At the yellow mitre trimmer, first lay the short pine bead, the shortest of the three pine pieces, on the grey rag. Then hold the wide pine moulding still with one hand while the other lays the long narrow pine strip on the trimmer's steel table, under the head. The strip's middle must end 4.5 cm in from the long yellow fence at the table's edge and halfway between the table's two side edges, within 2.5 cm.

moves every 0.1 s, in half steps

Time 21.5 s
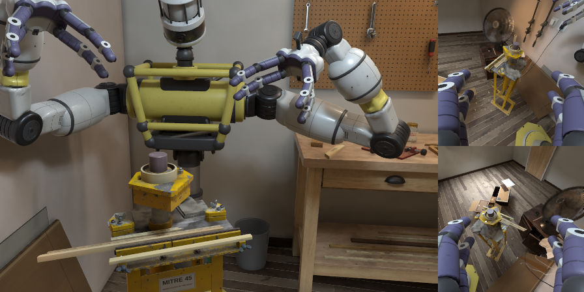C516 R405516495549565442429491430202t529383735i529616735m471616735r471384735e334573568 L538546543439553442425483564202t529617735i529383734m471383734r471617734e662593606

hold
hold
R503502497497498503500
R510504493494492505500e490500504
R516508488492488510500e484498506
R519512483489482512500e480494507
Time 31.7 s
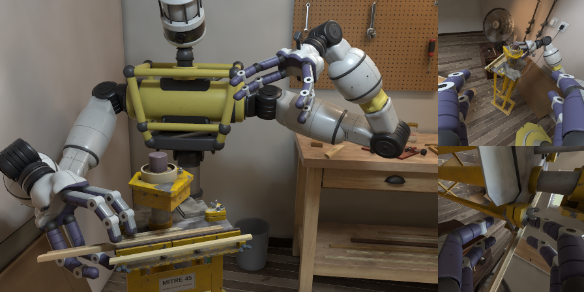C516 R438619452576550459552415494085t529445735i529555735m471555735r471445735e356642584 L538546543439553442425483564202t529617735i529383734m471383734r471617734e662593606

R500504500
R499510499e507508505
R499516499
R497518500500502500500
R494514500500504500500
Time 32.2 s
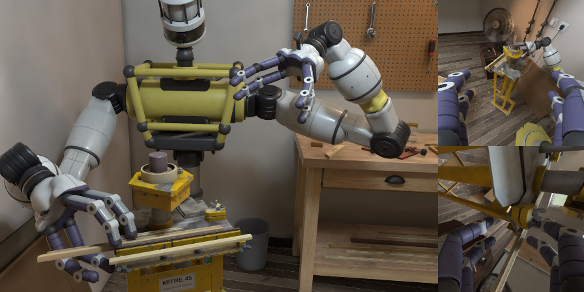C516 R438621452576549458552415493088t529445735i529557735m471555735r471445735e357643585 L538546543439553442425483564202t529617735i529383734m471383734r471617734e662593606

R491510502500506500500i500498500
R486508502499512501500i500495500
R478504506499516501500i500493500
R477504510499520501500i500492499
R478504512500524500500i500490499
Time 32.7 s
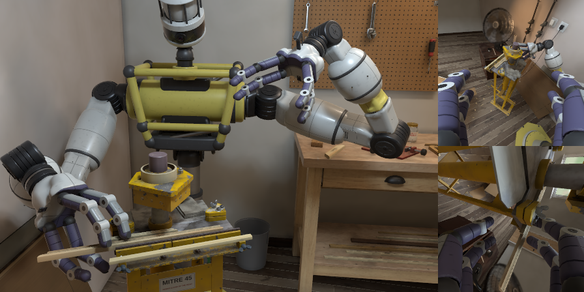C516 R433622453570549448550414487091t529445735i529561735m471555735r471445735e355649590 L538546543439553442425483564202t529617735i529383734m471383734r471617734e662593606

R482506516503528500500i500490499
R485506519503532500500i500489499
R488506522503534500500i500488499
R492506521503532500500
R493506517503528500500i500488498
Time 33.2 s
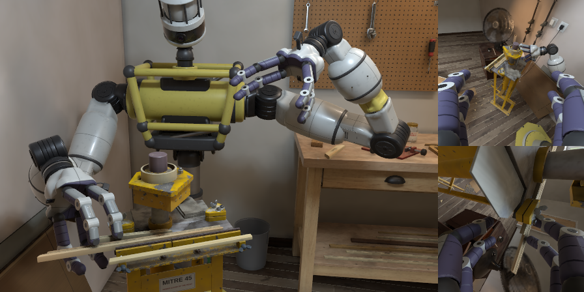C516 R429622457556549433543414473089t529445735i529559735m471555735r471445735e357659598 L538546543439553442425483564202t529617735i529383734m471383734r471617734e662593606

R494506511501520501500i500487498
R497502505500510503500
R499496501i500488499
R497486500501500501500i500488499
R496478501
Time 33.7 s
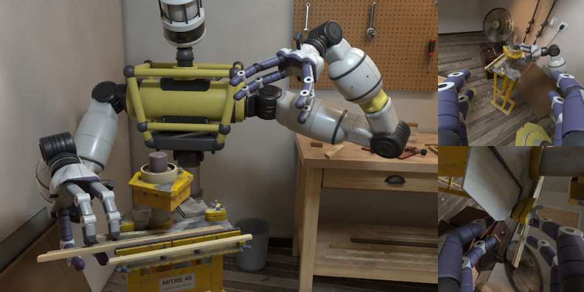C516 R428620458549549428540414468080t529445735i529550734m471555735r471445735e359661599 L538546543439553442425483564202t529617735i529383734m471383734r471617734e662593606

R493480501e503488489
R492486500i500501500
R490490498i500506501
R487494498499502499500t500505500i500503501m500495500r500505500
R490496498497506494500t500507499i500492499m500490499r500510499
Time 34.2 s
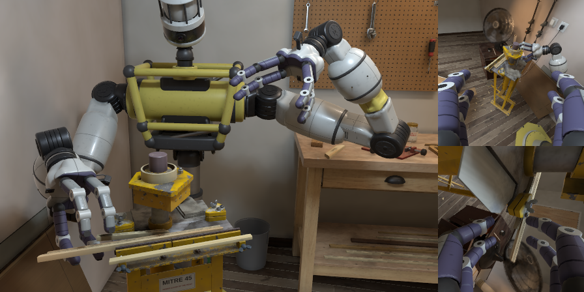C516 R425617458549549428539414468077t529447735i529550734m471553735r471447735e358659598 L538546543439553442425483564202t529617735i529383734m471383734r471617734e662593606

R496498498496508490500t500505500i500496500m500496500r500504500
R500500497495510488500t500505500i500497500m500495500r500505500
R502502496495510486500t500510500i500497501m500496500r500504500
R502498496495510486500t500505500m500495500r500505500
R500498497495510486500t500509500i500491500m500490500r500510500
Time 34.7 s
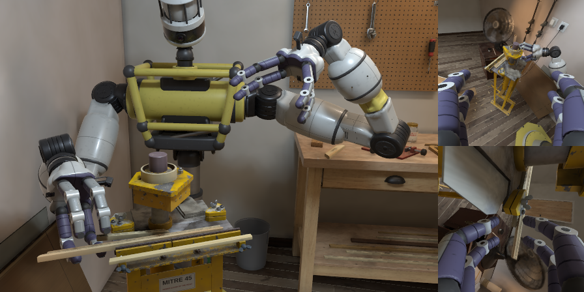C516 R425616457548541422527409468059t529458735i529542734m471544734r471456734e363665602 L538546543439553442425483564202t529617735i529383734m471383734r471617734e662593606

R497498497494510487500t500505500i500495500m500489500r500511500
R497500497495510488500t500510500i500491500m500488500r500512500
R500498497498508491500t500505500i500496500m500495500r500505500
R501494499497506494500t500505500i500495500m500495500r500505500
R499496499t500502499i500497499m500497499r500503499
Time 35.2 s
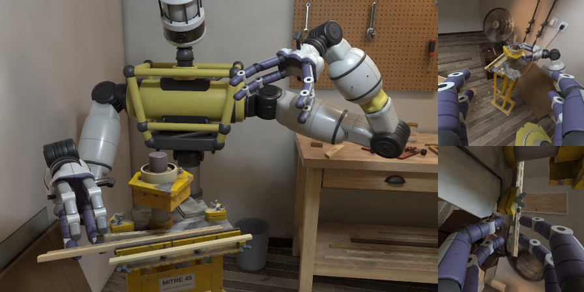C516 R425615456546535418517406470040t529468734i529533734m471532734r471468734e367669606 L538546543439553442425483564202t529617735i529383734m471383734r471617734e662593606

Rt500509497i500486496m500486496r500514496
Rt500503499i500495499m500495499r500505499
Rt500508498i500488497m500488497r500512497
R501500501499500499500t500500502i500501502m500502502r500498502
R501502501495502497500t500500502
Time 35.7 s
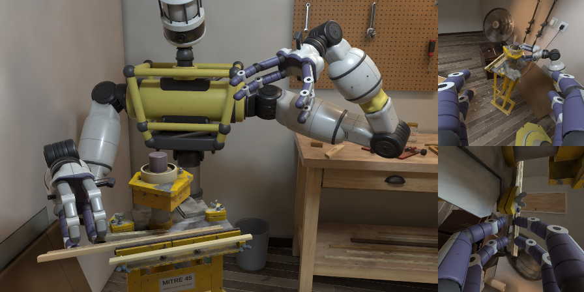C516 R425615456546534418516406470022t529476733i529523733m471522733r471478733e368669607 L538546543439553442425483564202t529617735i529383734m471383734r471617734e662593606

R501504501490504495500t500501500i500498500m500498500r500502500
R503504503485508492500t500503500i500499501m500499501r500501501
R501504504481510490500t500508498i500489497m500489497r500511497
R503504506481508490500t500501501i500500501m500501501r500499501
R501504504486506494500t500506498i500491497m500491497r500509497
